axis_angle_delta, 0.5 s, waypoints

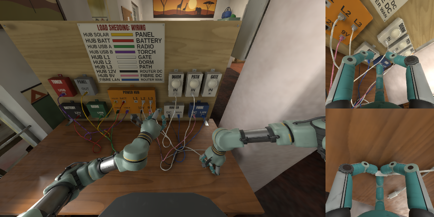R 410 -259 -2, 1 1 -100, 99 11 1, 11, tips 0 -14 131, 10 4 130, -13 8 131. L 541 18 259, 95 -31 0, -6 -16 99, 32, tips 0 24 147, 21 -12 146, -21 -12 147. Base. Head 0 36. Camera 113 -1 607, 81 0 -59, 0 -100 0

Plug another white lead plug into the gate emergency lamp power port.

right position: -0.1 0.0 4.8; rotation: -0.04 0.01 1.00 12.0; gripper: 0.0; thumb: 0.0 0.4 -0.2; index: -0.5 0.1 -0.2; middle: 0.8 -0.8 -0.6
left position: 0.0 0.0 0.0; gripper: 3.2; thumb: 0.0 0.0 0.0; index: 0.0 0.0 0.0; middle: 0.0 0.1 0.0
